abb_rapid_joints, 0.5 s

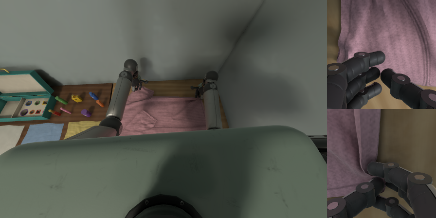R joints 11 2 9 85 6 -93 -15, 538 -317 40, 5 0 -100, 100 -1 5, 0, tips 0 -6 144, 23 -7 142, 0 11 149, -23 -8 141. L joints 26 -1 -11 73 -10 -96 -3, 615 166 84, 6 8 -100, -92 39 -2, 0, tips 0 8 143, 23 -5 146, 0 -9 147, -23 -5 146. Torso joints 864. Base. Head -4 66. Camera 115 -5 788, 40 -3 -91, -7 -100 0
T_ROB_R: MoveAbsJ [11.4,1.6,9.3,84.8,6.4,-93.2,-15.1], vmax, fine, tool0;
T_ROB_R: g_MoveTo 0.0;
T_ROB_R: Set_thumb [0.0,-5.6,143.6];
T_ROB_R: Set_index [23.0,-6.6,142.3];
T_ROB_R: Set_middle [0.0,11.4,149.1];
T_ROB_R: Set_ring [-23.0,-8.1,140.7];
T_ROB_L: MoveAbsJ [25.7,-0.6,-11.2,72.5,-9.6,-95.5,-3.1], vmax, fine, tool0;
T_ROB_L: g_MoveTo 0.0;
T_ROB_L: Set_thumb [0.0,8.0,142.6];
T_ROB_L: Set_index [23.0,-5.1,145.7];
T_ROB_L: Set_middle [0.0,-9.4,147.5];
T_ROB_L: Set_ring [-23.0,-5.4,146.0];
Set_torso [864.5];
Set_base [0.0,0.0,0.0];
Set_head [-4.0,66.0];

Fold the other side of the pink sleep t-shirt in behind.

T_ROB_R: Set_thumb [0.0,13.4,132.0];
T_ROB_R: Set_index [23.0,-9.7,141.0];
T_ROB_R: Set_middle [0.0,-9.9,140.3];
T_ROB_R: Set_ring [-23.0,-8.6,140.7];
T_ROB_L: MoveAbsJ [27.3,-1.7,-9.5,68.6,-10.5,-93.2,-4.9], vmax, fine, tool0;
T_ROB_L: g_MoveTo 47.9;
T_ROB_L: Set_thumb [0.0,34.0,144.6];
T_ROB_L: Set_index [23.0,-30.7,146.4];
T_ROB_L: Set_middle [0.0,-31.4,147.5];
T_ROB_L: Set_ring [-23.0,-30.7,146.7];
Set_base [0.1,0.0,0.0];
Set_head [-4.2,65.9];
